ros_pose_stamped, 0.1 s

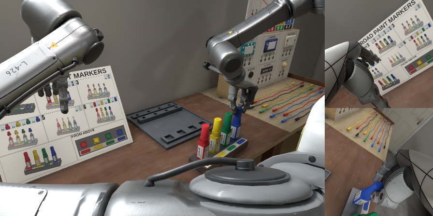R 480 -325 153, -1 -4 -100, -7 -100 4, 20, tips 16 32 134, 26 68 135, 6 69 135, -11 47 60. L 635 228 274, 0 0 -100, -100 0 0, 104, tips 9 10 133, 25 -112 135, 7 -113 135, -11 -113 131. Base. Camera 41 371 530, 70 -56 -44, -61 -79 3
right_pose: {position: {x: 0.4799, y: -0.3246, z: 0.1535}, orientation: {x: 0.999, y: -0.037, z: -0.004, w: 0.021}}
right_gripper: {position: 0.0198}
right_thumb: {thumb_x: 0.0156, thumb_y: 0.0324, thumb_z: 0.1335}
right_index: {index_x: 0.0259, index_y: 0.0681, index_z: 0.1355}
right_middle: {middle_x: 0.0063, middle_y: 0.0688, middle_z: 0.1353}
right_ring: {ring_x: -0.0107, ring_y: 0.0469, ring_z: 0.0602}
left_pose: {position: {x: 0.6347, y: 0.2276, z: 0.2743}, orientation: {x: 0.707, y: -0.707, z: -0.001, w: 0.001}}
left_gripper: {position: 0.1037}
left_thumb: {thumb_x: 0.0088, thumb_y: 0.0099, thumb_z: 0.1331}
left_index: {index_x: 0.0249, index_y: -0.1125, index_z: 0.1348}
left_middle: {middle_x: 0.0065, middle_y: -0.1126, middle_z: 0.1353}
left_ring: {ring_x: -0.0114, ring_y: -0.1133, ring_z: 0.1313}
base: {forward: 0.0000, left: 0.0000, turn_left: 0.000}

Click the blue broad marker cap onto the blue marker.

right_pose: {position: {x: 0.4799, y: -0.3245, z: 0.1537}, orientation: {x: 0.999, y: -0.027, z: -0.004, w: 0.021}}
right_gripper: {position: 0.0251}
right_thumb: {thumb_x: 0.0151, thumb_y: 0.0284, thumb_z: 0.1341}
right_index: {index_x: 0.0259, index_y: 0.0726, index_z: 0.1355}
right_middle: {middle_x: 0.0063, middle_y: 0.0734, middle_z: 0.1353}
right_ring: {ring_x: -0.0107, ring_y: 0.0465, ring_z: 0.0617}
left_pose: {position: {x: 0.6347, y: 0.2277, z: 0.2743}, orientation: {x: 0.707, y: -0.707, z: -0.001, w: 0.000}}
base: {forward: 0.0000, left: 0.0001, turn_left: 0.000}
